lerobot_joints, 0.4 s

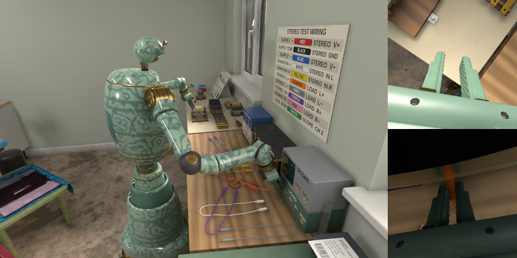R joints 4 51 10 88 68 -82 39, 447 -586 44, 38 -16 -91, -39 -92 0, 10. L joints 42 63 -38 126 86 -106 83, 465 316 175, 40 2 -91, 1 -100 -2, 23. Torso joints 314. Base. Camera -194 -1170 707, 37 84 -41, 90 -43 -7
{"right_j1.pos": 4.0, "right_j2.pos": 51.0, "right_j3.pos": 10.5, "right_j4.pos": 87.6, "right_j5.pos": 68.0, "right_j6.pos": -82.0, "right_j7.pos": 39.0, "right_grip.pos": 9, "left_j1.pos": 42.0, "left_j2.pos": 62.8, "left_j3.pos": -37.9, "left_j4.pos": 125.9, "left_j5.pos": 85.8, "left_j6.pos": -106.1, "left_j7.pos": 82.5, "left_grip.pos": 20, "t1.pos": 313.8, "forward.pos": 0.0, "left.pos": 0.0, "turn_left.pos": 0.0}

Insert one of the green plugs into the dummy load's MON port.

{"right_j1.pos": 2.9, "right_j2.pos": 51.6, "right_j3.pos": 11.2, "right_j4.pos": 89.2, "right_j5.pos": 69.5, "right_j6.pos": -83.1, "right_j7.pos": 39.7, "right_grip.pos": 21, "left_j1.pos": 41.9, "left_j2.pos": 62.8, "left_j3.pos": -37.9, "left_j4.pos": 126.0, "left_j5.pos": 85.8, "left_j6.pos": -106.0, "left_j7.pos": 82.5, "left_grip.pos": 20, "t1.pos": 313.8, "forward.pos": 0.1, "left.pos": 0.0, "turn_left.pos": 0.0}
